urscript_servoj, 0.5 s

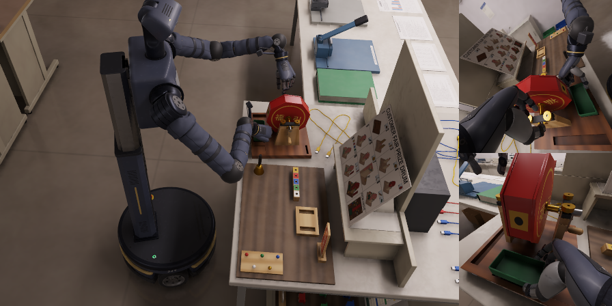R joints 42 24 -79 97 12 -55 105, 499 47 58, 0 54 -84, 98 -16 -10, 34, tips 15 12 125, 15 77 125, 6 45 63, -10 43 56, -22 42 51. L joints 55 26 -36 71 77 -87 -53, 612 155 225, -1 0 -100, -19 98 0, 17, tips 15 -24 124, 15 -69 125, 6 -44 74, -10 -40 65, -21 -39 59. Torso joints 755. Base. Camera 45 -1425 1535, 14 67 -73, 98 -18 2
servoj([0.7258, 0.4145, -1.3807, 1.6876, 0.2141, -0.9554, 1.8254]) # right
rq_move(166) # right
set_thumb([0.015, 0.012, 0.125]) # right
set_index([0.015, 0.077, 0.125]) # right
set_middle([0.006, 0.045, 0.063]) # right
set_ring([-0.010, 0.043, 0.056]) # right
set_little([-0.022, 0.042, 0.051]) # right
servoj([0.9562, 0.4521, -0.6252, 1.2397, 1.3372, -1.5205, -0.9218]) # left
rq_move(210) # left
set_thumb([0.015, -0.024, 0.124]) # left
set_index([0.015, -0.069, 0.125]) # left
set_middle([0.006, -0.044, 0.074]) # left
set_ring([-0.010, -0.040, 0.065]) # left
set_little([-0.021, -0.039, 0.059]) # left
set_torso([0.755])
set_base([0.000, 0.000, 0.0000])

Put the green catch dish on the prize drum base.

servoj([0.6765, 0.4136, -1.3844, 1.7045, 0.0449, -0.9565, 1.8655]) # right
rq_move(206) # right
set_thumb([0.017, 0.037, 0.120]) # right
set_index([0.017, 0.054, 0.120]) # right
set_middle([0.006, 0.044, 0.063]) # right
servoj([0.9571, 0.4510, -0.6256, 1.2368, 1.3369, -1.5202, -0.9231]) # left
set_index([0.015, -0.068, 0.125]) # left
set_little([-0.021, -0.038, 0.058]) # left
set_base([0.000, 0.000, 0.0003])
